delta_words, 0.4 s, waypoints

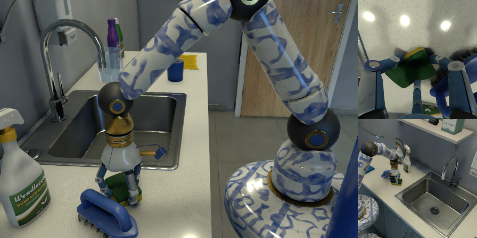R -133 518 573, -1 100 0, -47 0 -88, 58, tips 0 -40 147, 29 18 147, -32 18 147. Camera 1450, 0 48 88, 100 0 0

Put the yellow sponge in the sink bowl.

R left 1 up 13 away 2 tipaway 0 close 14t500503499i498498499m505498499
